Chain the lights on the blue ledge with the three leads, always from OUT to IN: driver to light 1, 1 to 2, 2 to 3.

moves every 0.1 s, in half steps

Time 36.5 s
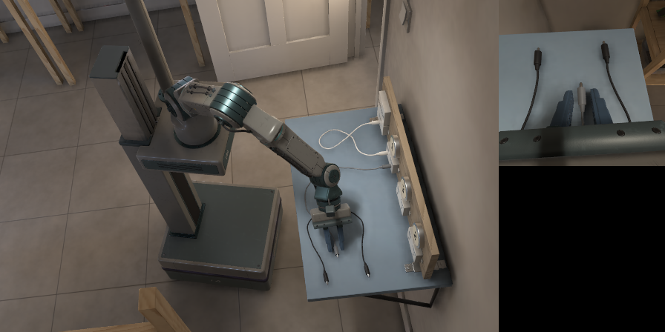C556 R516872418508574434401500487024e455761472

R502516496
R502510498
hold
hold
R500508498502500500476
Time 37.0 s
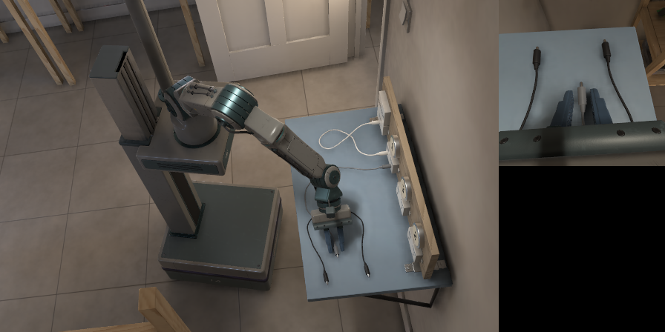C556 R516873418509574433401500487023e456762471

hold
hold
hold
hold
hold
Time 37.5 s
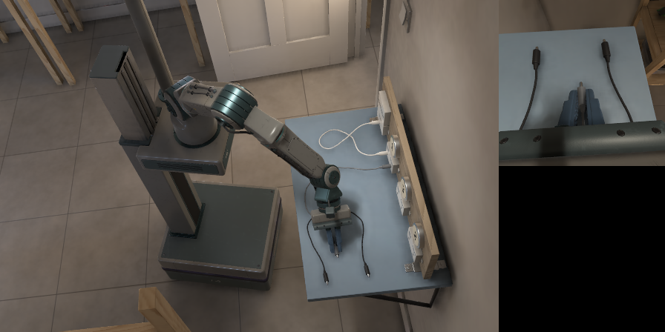C556 R516873418509574434401500488011e456762471

R508486497500492500500
R516464497500484500500
R526442498500476500500
R532438500498468500500
R538454497496464498500
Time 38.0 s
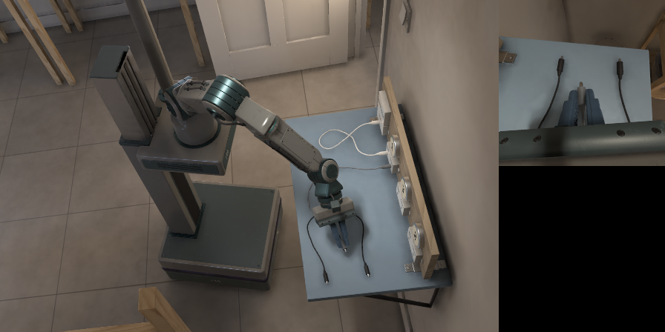C556 R522861418522573436405500467011e451756474

R540474497494462496500
R540488499492460495500
R538494499492460495500e480506479
R536496499494462494500e478512472
R538496499496462496500e478514470
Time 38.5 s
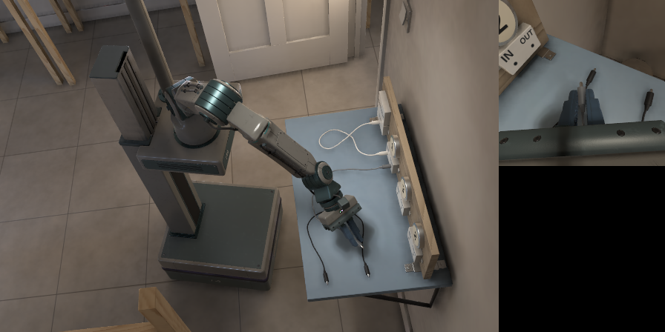C556 R532859417547568444423500436011e447756471

R538498501498460496500e478518470
R538498501498460496500e478520470
R536498503500462500500e484518473
R534498504502462502500e493516480
R536498503504460504500
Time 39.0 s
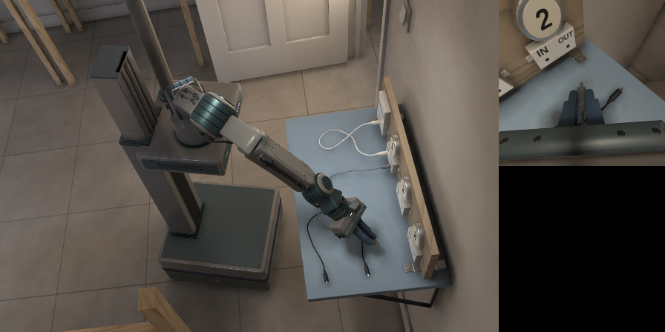C556 R542858418564568464451500413011e443760464

R532500504502460506500
R532498504502462506500
R532498504503462508500
R530502504503462508500
R528506504502464506500
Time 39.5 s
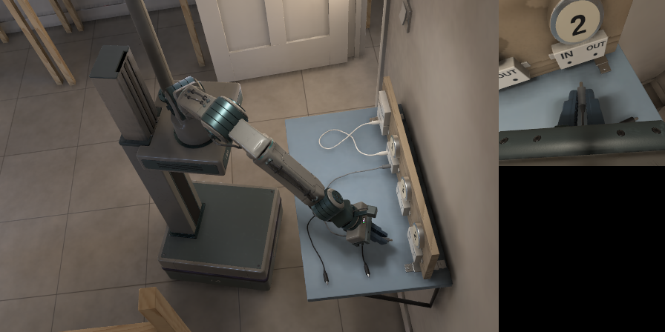C556 R551858419567573490485500401011e449765464

R524510502500464502500
R520514503500466502500
R524514502500476500500
R528508504500486500500
R518504503
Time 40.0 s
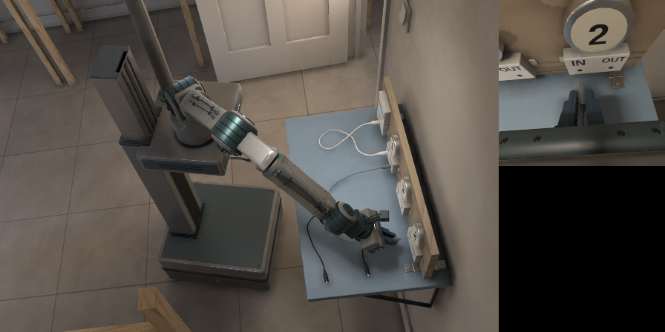C556 R558861420567574505508500400011e454775460

hold
hold
R512500501
R524500502
R524502504
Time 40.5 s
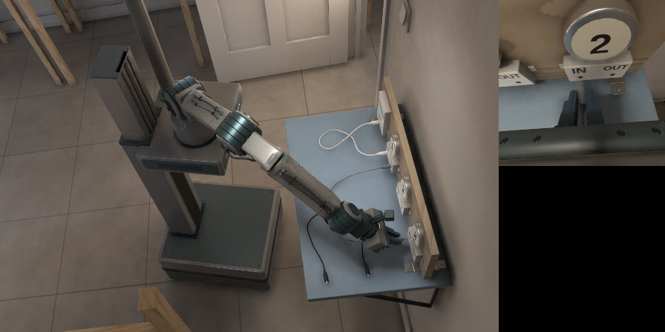C556 R561861420567574505507500400011e457777461

R520500503
R518500501
R522500502
R528500502
R532500502
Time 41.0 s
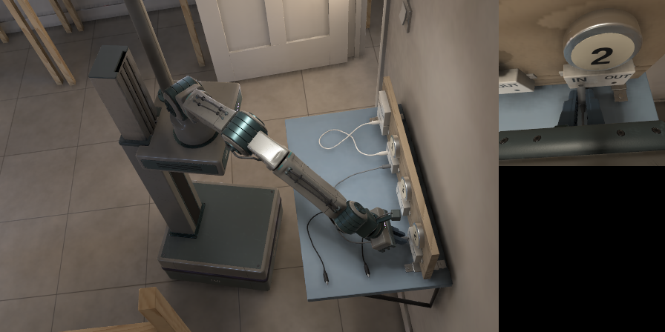C556 R564861420566575506508500400011e461780462

R530500504
hold
R520498503
hold
R518498503
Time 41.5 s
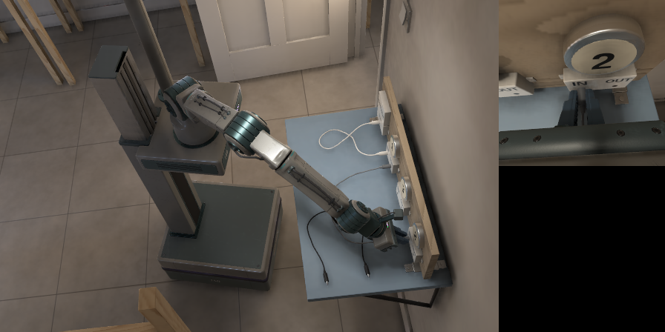C556 R565862420565576505507500400011e462780463

R508498501
R498498502
R496498502
R498498502
R496498500
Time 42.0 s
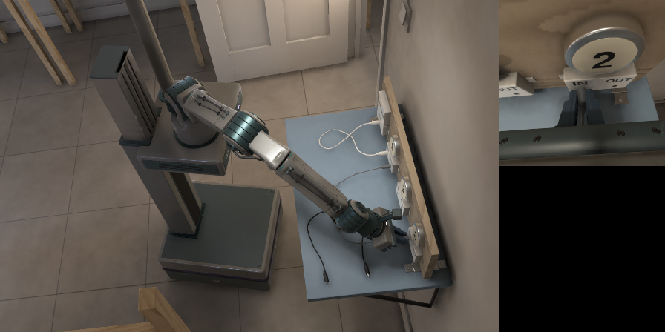C556 R565862420567574504507499400011e461779463

hold
R500500502500500500500 B500500500
hold
R500500502
hold
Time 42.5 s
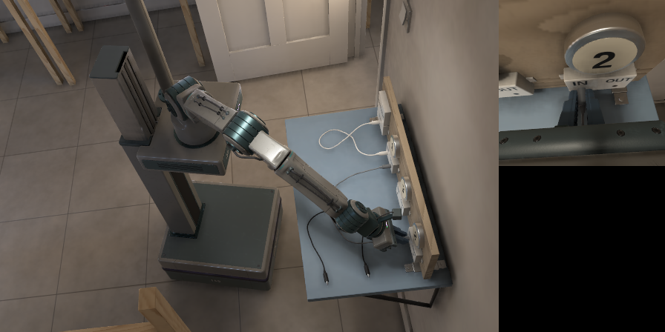C556 R565862420567574504507499400011e461779463

R500500502500500500515
hold
hold
hold
R498498498
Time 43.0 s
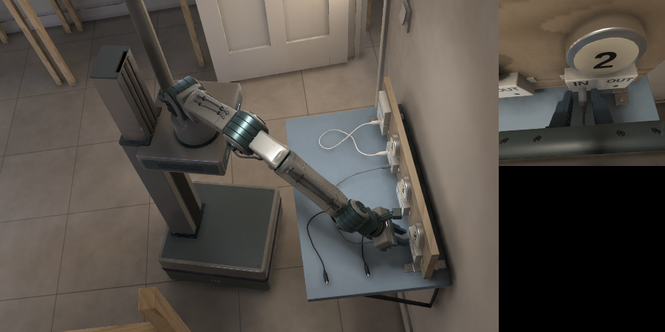C556 R565862421567574504507499400026e461779463

R488486497502504500500
R476470496502510500500
R459456493500520498500
R449452490500528494504
R451470487499532488500
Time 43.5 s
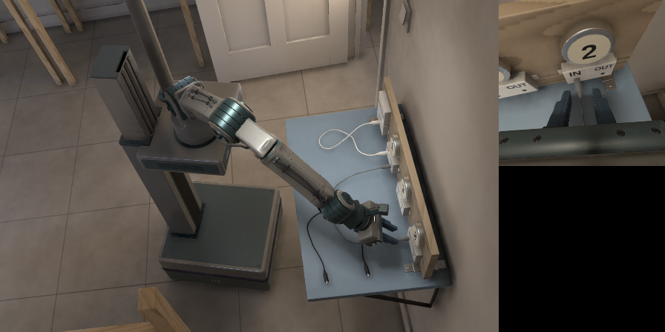C556 R556852419569572493490500400030e454768465

R459498485497532484500
R469516486497534488500
R475514488500536494500
R481510491500536498500
R481510491500538500503
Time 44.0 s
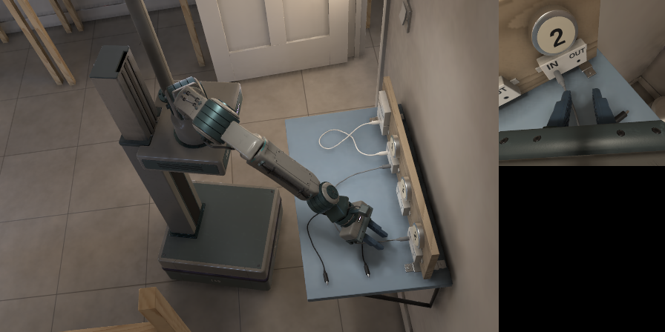C556 R548855415568567469458500409030e444764462

R483508491500538502500
R483506491500538504500
R485508493502538504500
R485508493502538504500
R483508493502538504500
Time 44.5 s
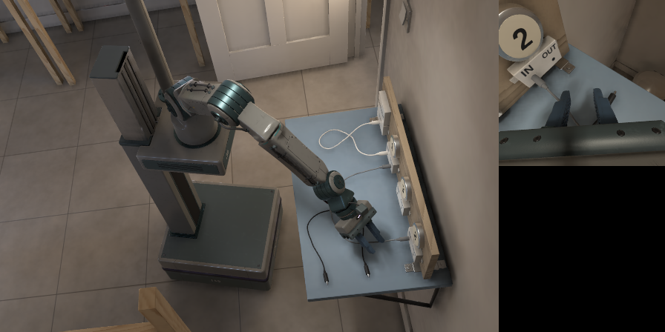C556 R544858413552569449429500429033e454759472

R484504495504538504500e552492556
R484506495504538504500
R486506495504538504503
R481510491504538504500
R481512491502538504500
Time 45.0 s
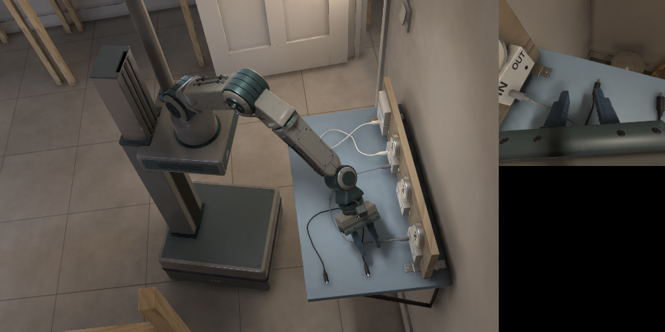C556 R539859411529572437409500458036e464760481

R483518489502536502500
R483524485502534500500
R485526483500526500500
R489522485498518500500
R495514490500510500500
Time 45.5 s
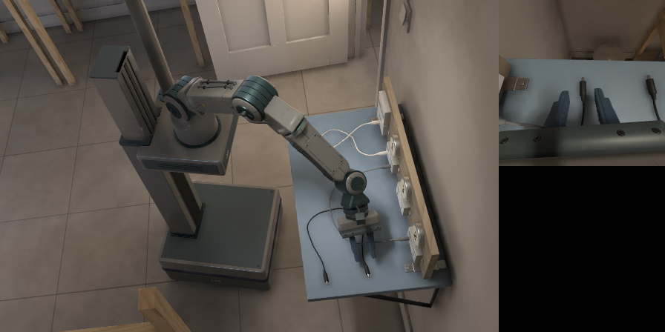C556 R536865407513573433402500481036e469766480

R498506496500504500500
hold
hold
hold
hold
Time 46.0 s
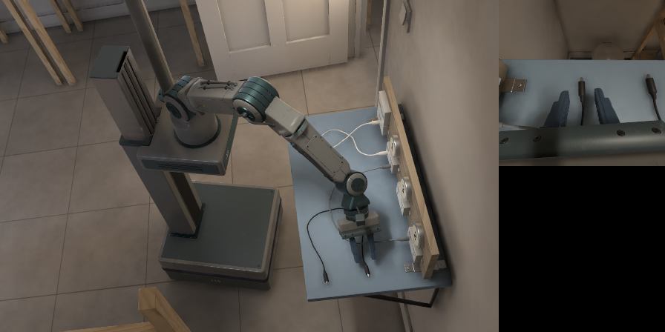C556 R535866407512573433402500482036e469767480

R503512486500502500490
R506522475500502500489
R506528475
R505524486
R501522492
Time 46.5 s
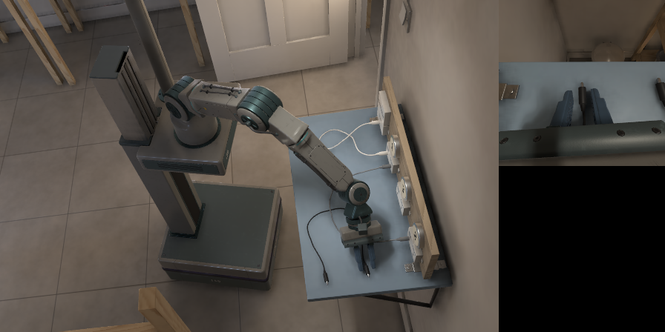C556 R537871402512573432401500483025e471773477

R502518494
R502512496
hold
hold
R500506500502500500475
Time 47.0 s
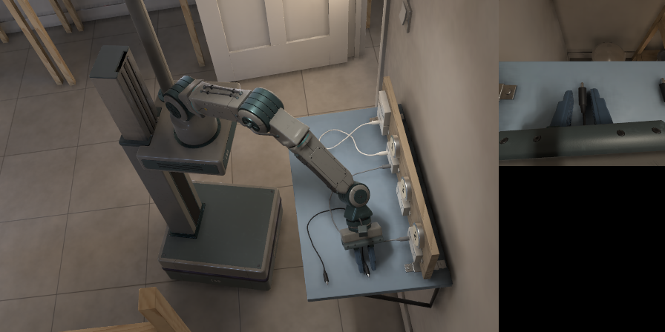C556 R537873402512573432401500483022e472774476

hold
hold
hold
hold
hold
